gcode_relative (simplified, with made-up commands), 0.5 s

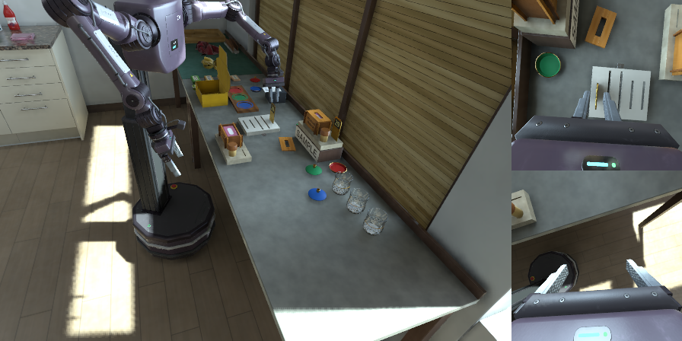R 300 -458 1004, 34 11 -93, 31 -95 0, 110. L 552 292 960, 17 -29 -94, -86 -50 0, 24. Base. Camera 723 -1300 1691, -12 78 -61, 98 20 6

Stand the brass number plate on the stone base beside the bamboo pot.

T2 G91 G1 X-1.1 Y-0.3 Z-34.3 A-0.4 B0.1 C0.0 S21.1
